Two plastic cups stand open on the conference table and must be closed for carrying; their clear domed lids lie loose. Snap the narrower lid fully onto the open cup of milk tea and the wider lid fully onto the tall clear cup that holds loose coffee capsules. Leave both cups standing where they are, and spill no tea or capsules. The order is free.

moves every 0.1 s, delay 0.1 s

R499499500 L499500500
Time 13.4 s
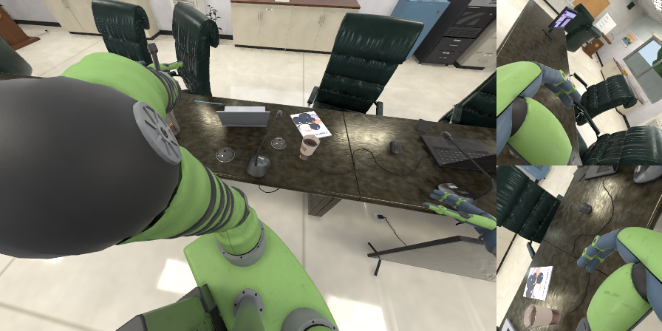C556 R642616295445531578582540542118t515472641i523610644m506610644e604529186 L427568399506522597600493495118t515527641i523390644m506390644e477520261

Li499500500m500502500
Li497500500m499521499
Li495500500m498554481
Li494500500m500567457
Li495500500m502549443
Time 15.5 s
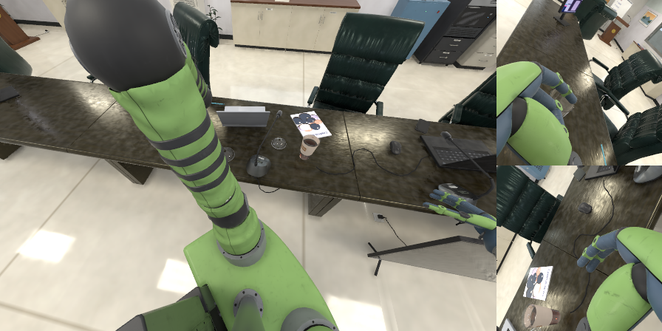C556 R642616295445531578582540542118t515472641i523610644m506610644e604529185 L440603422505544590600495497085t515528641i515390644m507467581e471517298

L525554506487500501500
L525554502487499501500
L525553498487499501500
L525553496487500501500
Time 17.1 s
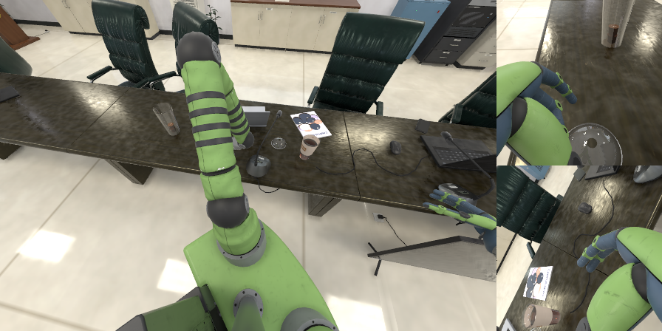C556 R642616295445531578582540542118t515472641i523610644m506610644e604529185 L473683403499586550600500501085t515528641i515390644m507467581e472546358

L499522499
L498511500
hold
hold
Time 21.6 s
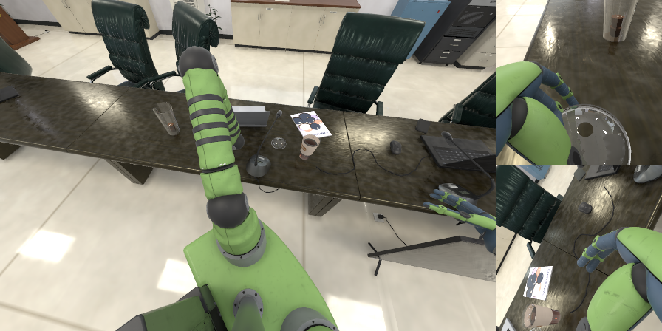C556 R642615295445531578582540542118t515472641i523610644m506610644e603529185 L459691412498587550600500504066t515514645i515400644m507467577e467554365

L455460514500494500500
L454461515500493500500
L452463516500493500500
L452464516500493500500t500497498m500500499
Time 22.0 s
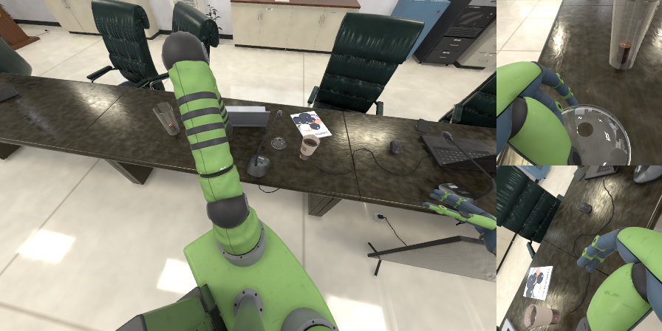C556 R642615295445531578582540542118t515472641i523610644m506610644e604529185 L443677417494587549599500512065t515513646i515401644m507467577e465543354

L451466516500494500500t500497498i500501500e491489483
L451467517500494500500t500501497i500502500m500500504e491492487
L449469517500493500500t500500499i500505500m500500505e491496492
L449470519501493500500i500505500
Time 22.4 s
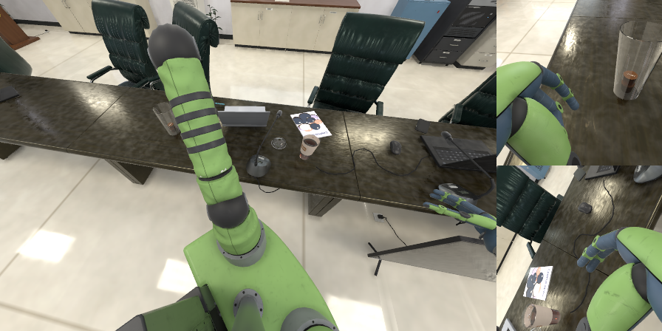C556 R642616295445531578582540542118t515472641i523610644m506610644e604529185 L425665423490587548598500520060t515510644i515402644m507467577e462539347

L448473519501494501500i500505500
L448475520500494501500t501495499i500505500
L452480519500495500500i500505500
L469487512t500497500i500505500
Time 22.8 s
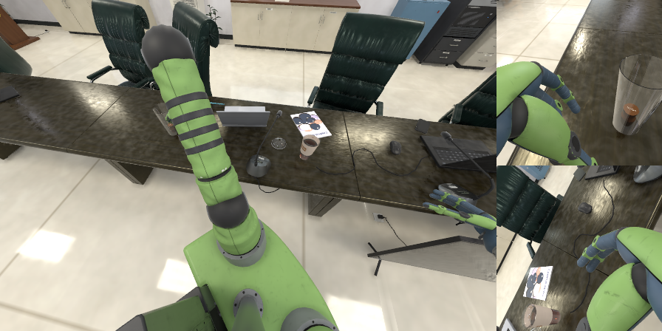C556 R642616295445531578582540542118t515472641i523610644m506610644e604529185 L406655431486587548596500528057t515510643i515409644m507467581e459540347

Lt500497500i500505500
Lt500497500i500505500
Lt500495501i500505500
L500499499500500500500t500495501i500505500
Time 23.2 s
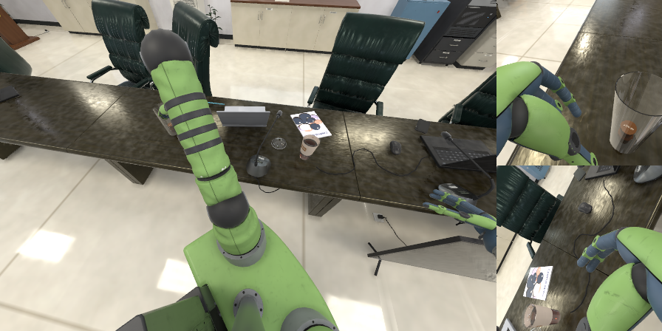C556 R642616295445531578582540542118t515472641i523610644m506610644e604529185 L398652434485587547595499530050t516506644i515416644m507467581e457541348

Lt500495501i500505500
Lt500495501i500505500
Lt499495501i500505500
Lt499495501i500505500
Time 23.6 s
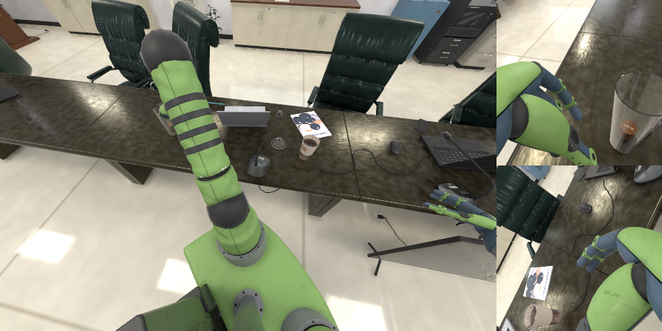C556 R642616295445531578582540542118t515472641i523610644m506610644e604529185 L398652434485587547595499530041t516500645i515422644m507466581e457541348

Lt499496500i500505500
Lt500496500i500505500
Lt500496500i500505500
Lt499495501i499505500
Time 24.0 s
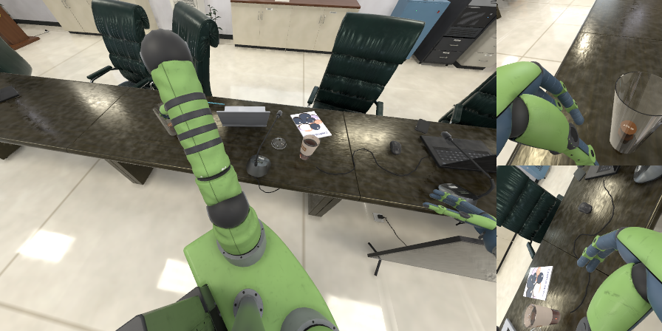C556 R642616295445531578582540542118t515472641i523610644m506610644e604529185 L398652434485587547595499530034t516496646i515428644m506466581e457541348

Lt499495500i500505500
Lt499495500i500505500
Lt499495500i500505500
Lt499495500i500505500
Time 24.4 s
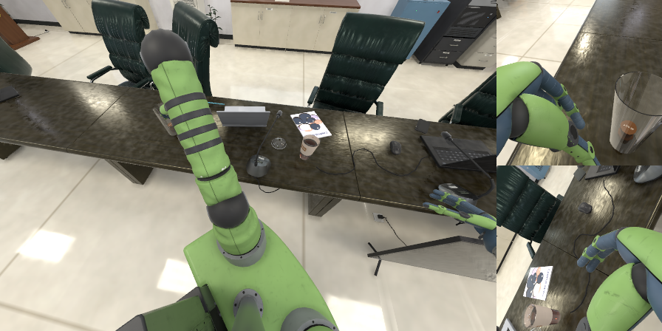C556 R642616295445531578582540542118t515472641i523610644m506610644e604529185 L398652434485587547595499530026t516491646i515435644m506465581e457541348

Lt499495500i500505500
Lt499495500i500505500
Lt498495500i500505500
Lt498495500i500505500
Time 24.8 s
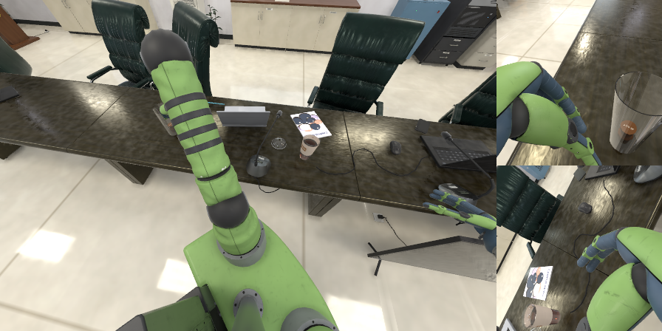C556 R642616295445531578582540542118t515472641i523610644m506610644e604529185 L398652434485587547595499530018t517486646i515441644m506465581e457541348

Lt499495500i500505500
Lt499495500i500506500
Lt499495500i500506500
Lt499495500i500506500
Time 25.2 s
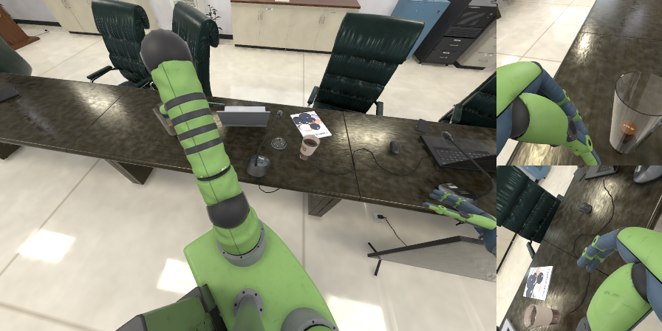C556 R642616295445531578582540542118t515472641i523610644m506610644e604529185 L398652434485587547595499530011t516483647i515447644m506465581e457541348

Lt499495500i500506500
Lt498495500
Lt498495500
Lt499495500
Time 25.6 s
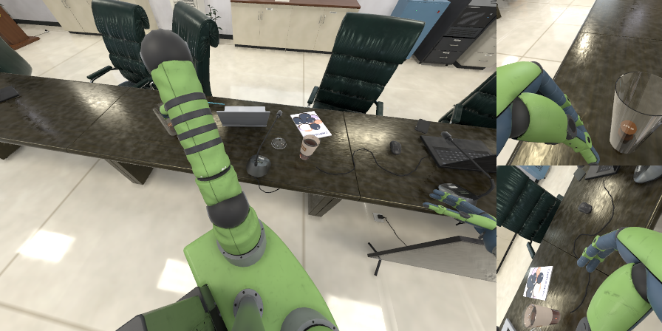C556 R642616295445531578582540542118t515472641i523610644m506610644e604529185 L398652434485587547595499530004t516479647i515454644m506465581e457541348

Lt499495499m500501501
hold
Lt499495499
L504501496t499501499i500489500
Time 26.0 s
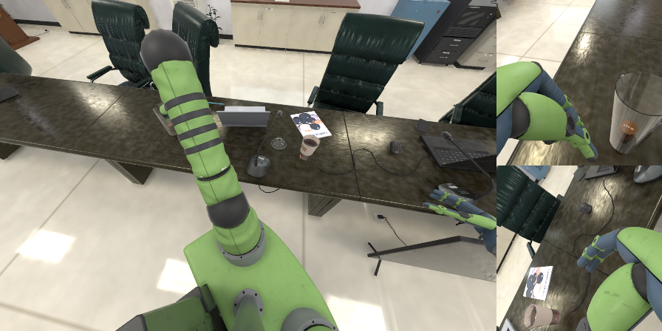C556 R642616295445531578582540542118t515472641i523610644m506610644e604529185 L398652434485587547595499530000t516473646i515455644m506465581e457541348

L511505491t499509499i500482500
L520511485500501500500t499515499i500482500m500501501
L528516480500502500500t499519498i500481499
L535521475500503500500t499521497i500482499
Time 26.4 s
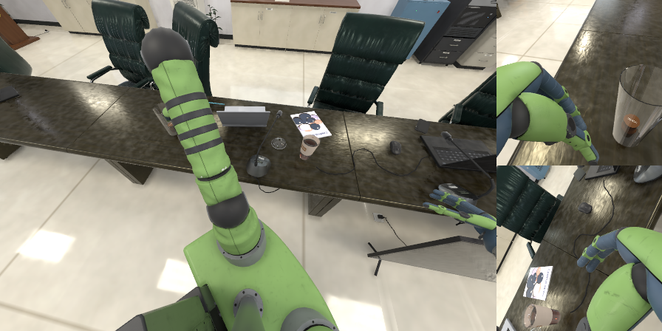C556 R642616295445531578582540542118t515472641i523610644m506610644e604529185 L403655431486587547595500530013t517479647i516437644m506466582e458540347

L540524472500503500500t499522496i500482500
L544526470501504500500t499523495i500483500
L545527469501505500500t499521497i500483500
L545528468500505500500t499521497i500483500
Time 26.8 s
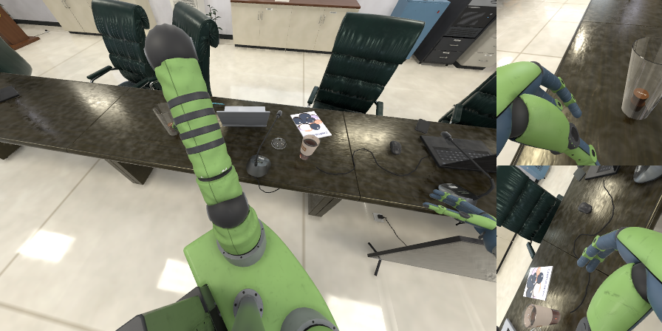C556 R642616295445531578582540542118t515472641i523610644m506610644e604529185 L418664421487587548597500526045t517500645i515413644m506466582e461539347

L545529469500504500500t500515499i500483500m500500499
L544530470500504500500t500516497i500485500
L544532471500504500500t499513497e503515519
L539534476500504500500m500500499e501521524
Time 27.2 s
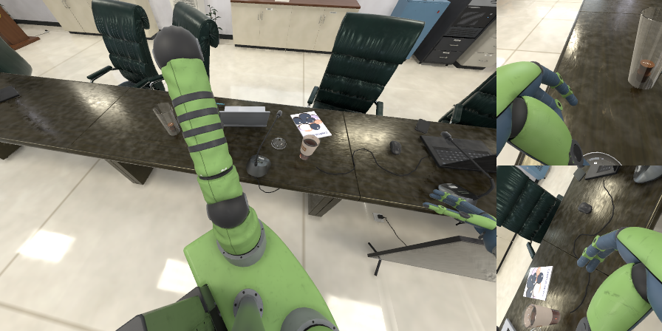C556 R642616295445531578582540542118t515472641i523610644m506610644e604529185 L434675410490586549598500520078t516522642i515391644m506466582e463540350

L531537483500503500500t499504499
L519536493
L507532501500501499500
L499522505
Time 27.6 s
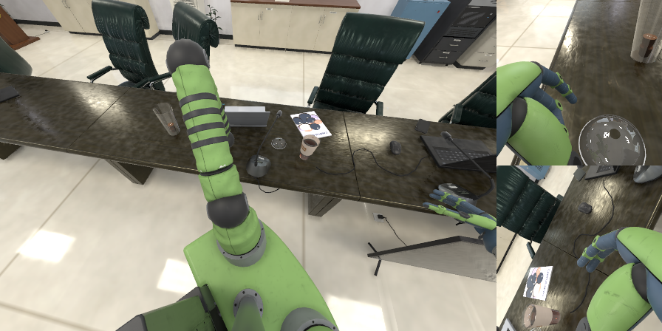C556 R642616295445531578582540542118t515472641i523610644m506610644e604529185 L445688405491586550599500517086t515529640i515390644m506466581e464549360

L497511503
hold
hold
L500499499
hold
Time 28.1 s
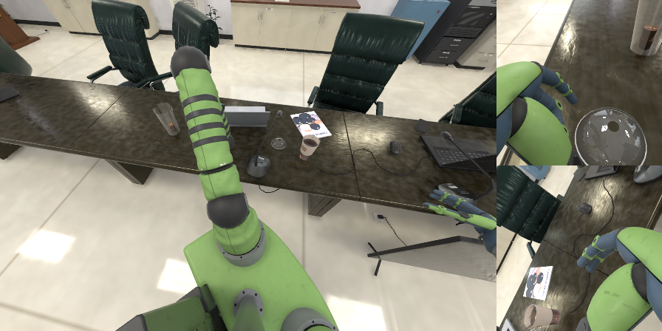C556 R642616295445531578582540542118t515472641i523610644m506610644e604529185 L445693407492586550599500516085t515528641i515390644m506466581e463555364

L498500503t500495502i500505500
L494502509i500503501m500500499
L489504515t500497501i500501500m501500500
L485507520t500498501i500502500
L485510521i500504500m500500498
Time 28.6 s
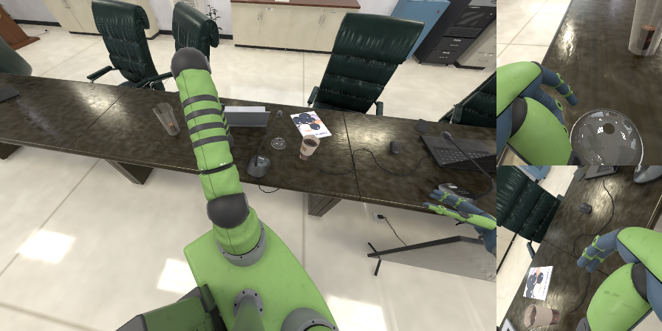C556 R642616295445531578582540542118t515472641i523610644m506610644e604529185 L443694410492586550599500516079t515524642i515393644m507466580e463556365

L486515520i500499500m499500500
L490519515t500498501i500501500m500500499
L494520509t500501500i500500499m500500502
L497517503m500500501
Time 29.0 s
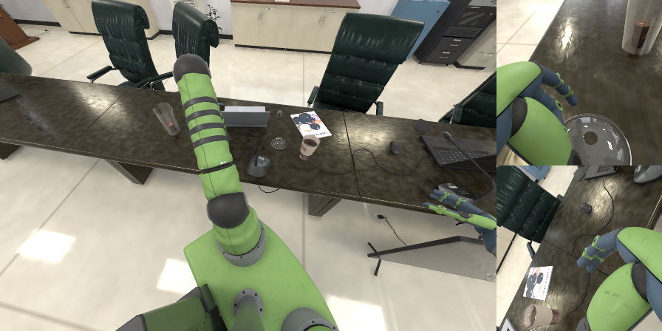C556 R642616295445531578582540542118t515472641i523610644m506610644e604529185 L438699417492587549599500517077t515522643i515394644m506466580e462562369

L499513500
L499508499
hold
hold
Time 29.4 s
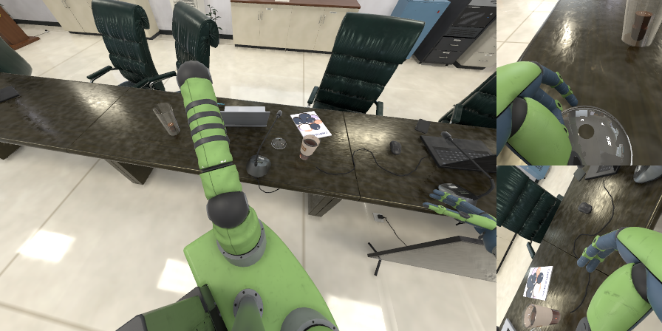C556 R642616295445531578582540542118t515472641i523610644m506610644e604529185 L437705418492587549599500516078t515523643i515395643m507466581e461567372

hold
L500499499t500494500i500507500
hold
Lt500495500i500507501
Li500502501
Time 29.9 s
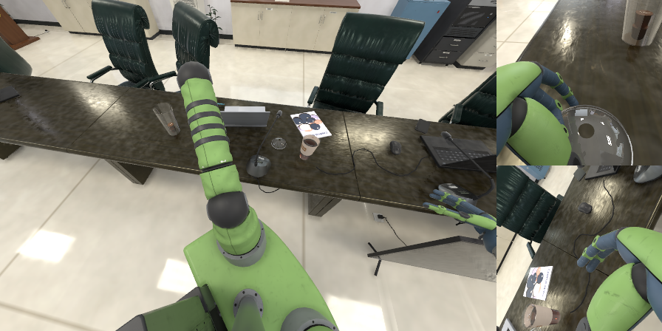C556 R642616295445531578582540542118t515472641i523610644m506610644e604529185 L437706418492586550599500516070t515518643i516400643m507466581e461567372

Lt500497501i500504501m500500499
Lm500500497
Lm500500496
hold
Lm500500498
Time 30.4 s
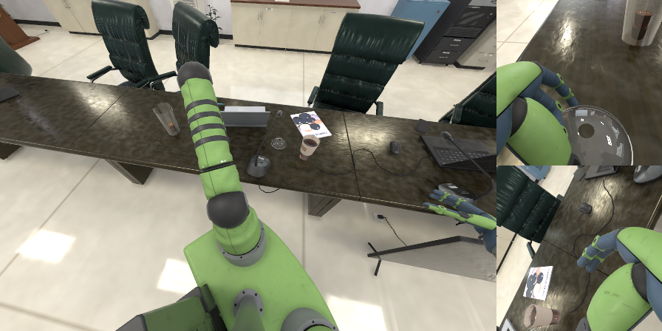C556 R642616295445531578582540542118t515472641i523610644m506610644e604529185 L437705418492586550599500517068t516517643i516401644m507466577e461567372

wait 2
L499492499e497495496
L498485499e497489492
L495475500
L493469502500498500500
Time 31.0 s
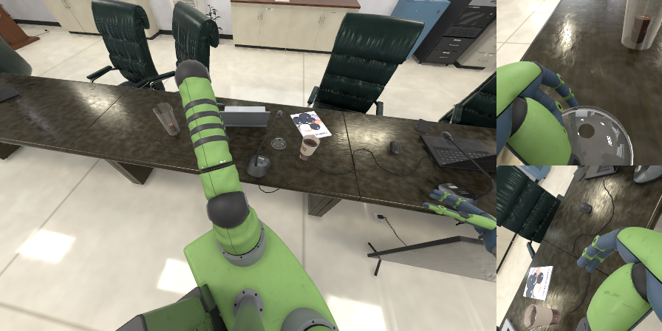C556 R637616299445531578582540542118t515472641i523610644m506610644e599529189 L433703423492586550599500516068t516517643i516402644m507466576e456566375

L487461504500497500500
L481456507500496500500
L474452509500495500500
L469451511500494500500
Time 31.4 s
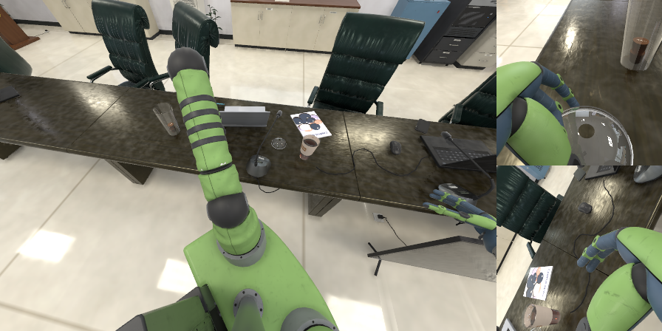C556 R642616295445531578582540542118t515472641i523610644m506610644e604529185 L432688420490586549598500520068t516517643i516402644m507466576e461555364

L466451512500493500500
L464452513500493500500
L462454514500493500500
L461455515500493500500
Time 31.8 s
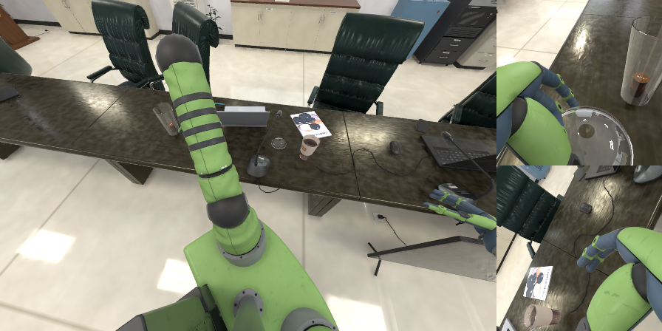C556 R642616295445531578582540542118t515472641i523610644m506610644e604529185 L419671425486587548596500529068t516517643i516402644m507466576e461545355

L458458517501493500500
L456461518501494501500e490498493
L455467520500494501500
L455472521500495501500
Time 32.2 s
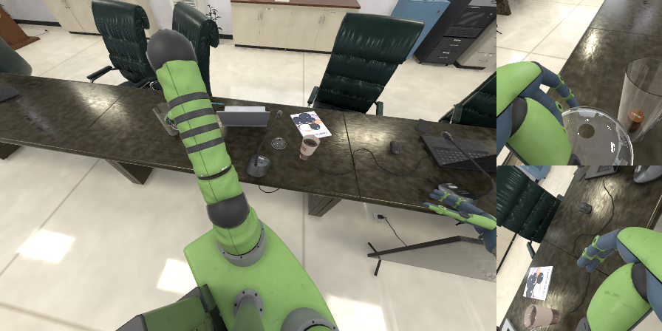C556 R642616295445531578582540542118t515472641i523610644m506610644e604529185 L403656432481586547593500537068t516517643i516402644m507466576e459542350

L459479521500496500500
L464483518501497500500
L470488514
L477491511
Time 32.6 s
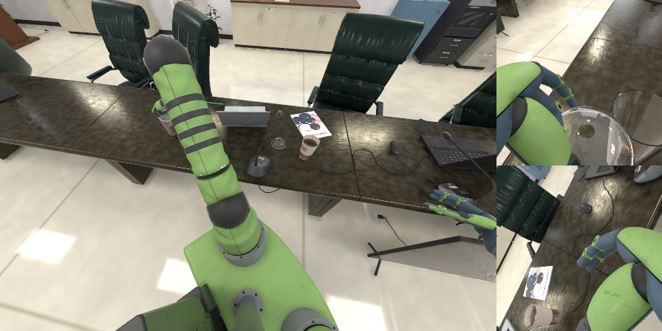C556 R642616295445531578582540542118t515472641i523610644m506610644e604529185 L389649439479586546591500541068t516517643i516402644m507466576e455545352

L486495506
hold
hold
hold
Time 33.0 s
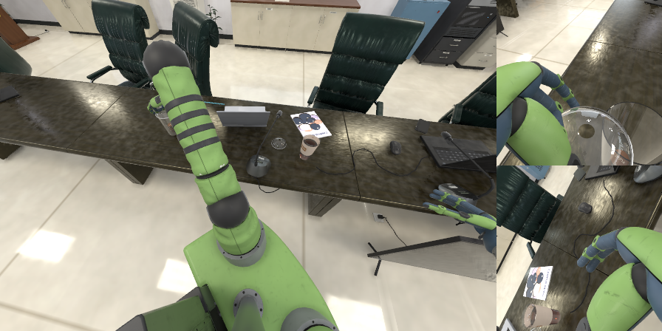C556 R642616295445531578582540542118t515472641i523610644m506610644e604529185 L384647442479586546591500542068t516517643i516403644m507466576e453548353

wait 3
L500498498
hold
hold
L496499504
L492499510
L487500515
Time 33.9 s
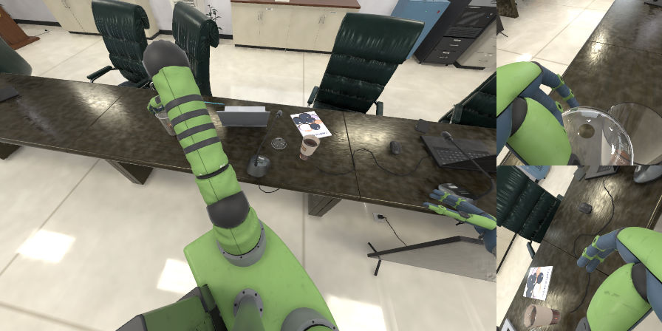C556 R642616295445531578582540542118t515472641i523610644m506610644e604529185 L384647442479586546591500542068t516517643i516403644m507466576e453548354

L485500518
L483500522
L481501524
L481502525t500497501
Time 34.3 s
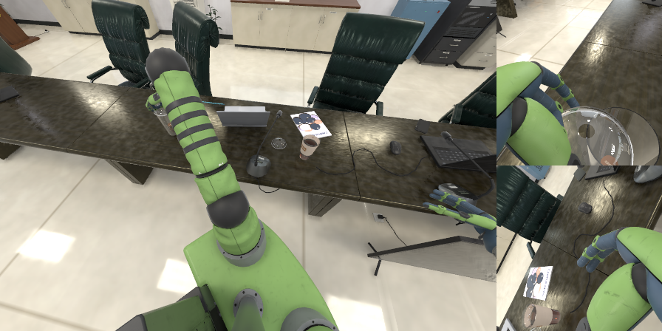C556 R642616295445531578582540542118t515472641i523610644m506610644e604529185 L379648449479586546591500542068t515517643i516403644m507466576e450554358

L482504523
L485507519
L488510515
L492512509
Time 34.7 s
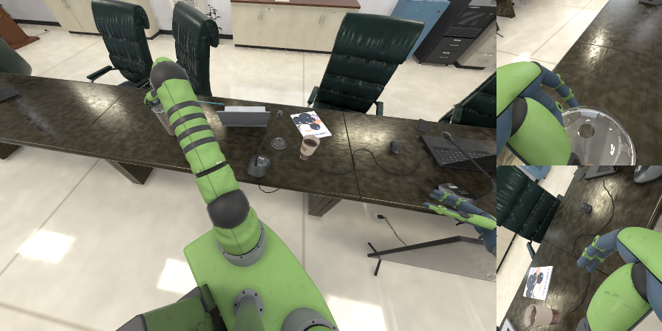C556 R642616295445531578582540542118t515472641i523610644m506610644e604529185 L372650458479586546591500542067t516516643i516403644m507466576e446564363

L496512505
L498510501
L499507499
hold
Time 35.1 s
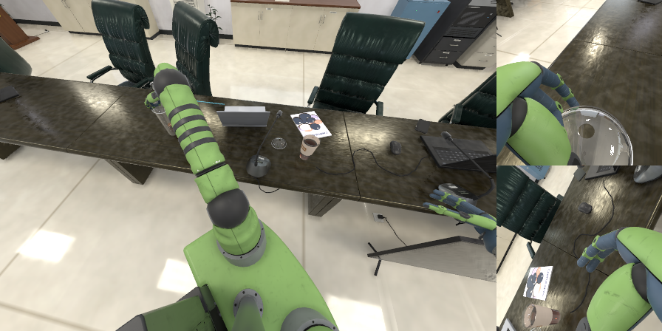C556 R642616295445531578582540542118t515472641i523610644m506610644e604529185 L370655461479586546591500542068t516517643i516402644m507466576e445570366

L500502498
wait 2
L500502499t499491502i499508500
L500503499t499483503i500517500m500500498
L500505499t499473503i500526498m500500496
L500507498t500473503
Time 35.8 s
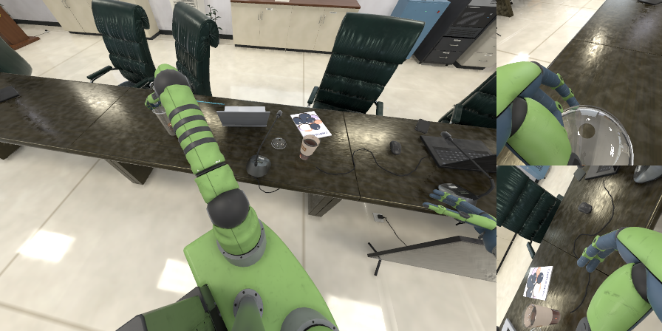C556 R642616295445531578582540542118t515472641i523610644m506610644e604529185 L370655461479586546591500542068t516517643i516403644m507466576e444570366

L500510498i500526499m500500496
L500513498t500473503m500500496
L500515498m500499496
L500517498
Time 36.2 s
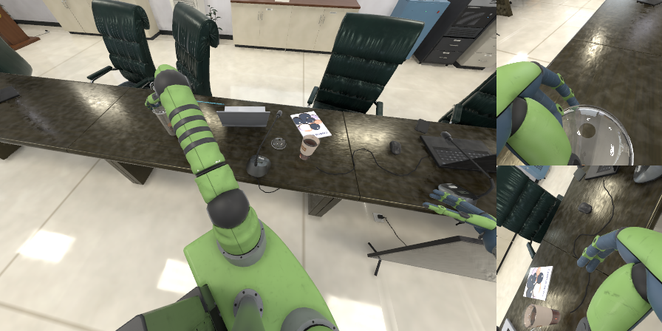C556 R637616299445531578582540542118t515472641i523610644m506610644e599529190 L366656467479586547591500541067t516517643i516403644m507466570e440571372

L500518498t499474503m500498498
L500519499
hold
hold
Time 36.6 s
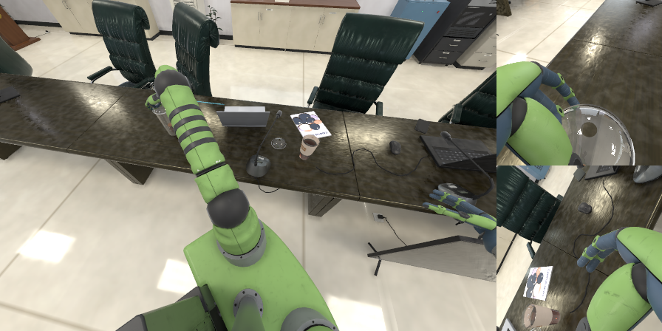C556 R637616299445530578582540542118t515472641i523610644m506610644e599529190 L366656467479585548591500541068t518517644i517403644m507464567e440571372

L500513499t497477503i499523500m500500499
L500509499t497483502i499517500
L499504499t496488502i498513501
L499500499t496491501i498510500
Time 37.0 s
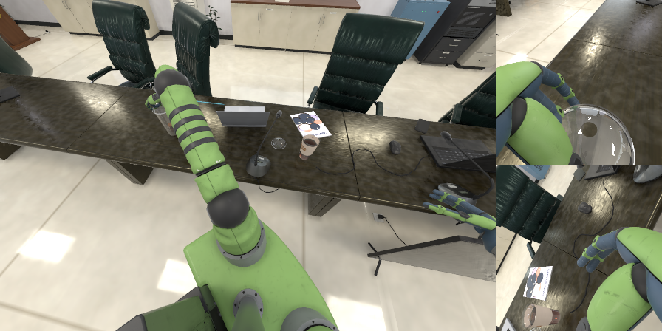C556 R642616295445530578582540542118t515472641i523610644m506610644e604529186 L370656462478585548591500541068t519517644i517403644m507464566e444570367

L499498499t497493501i498508501
L499497499t499495501i500507501
L500496499i500506501m500500502
L500495498t500496501i500505500m500501503
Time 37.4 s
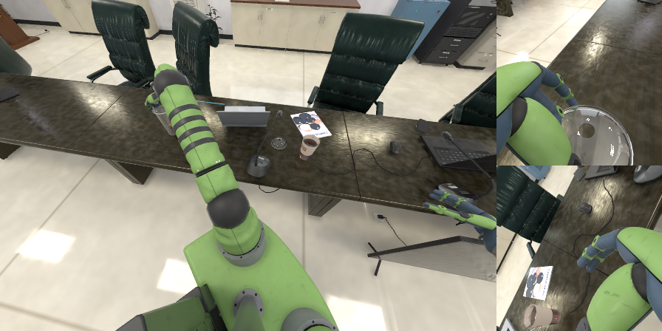C556 R642616295445531578582540542118t515472641i523610644m506610644e604529185 L370655461479586546591500542069t516517643i515402644m507464566e444570366

Lm500501504
Lt500496501i500504500m500501504
Li500503500m500501503
Lm500501503
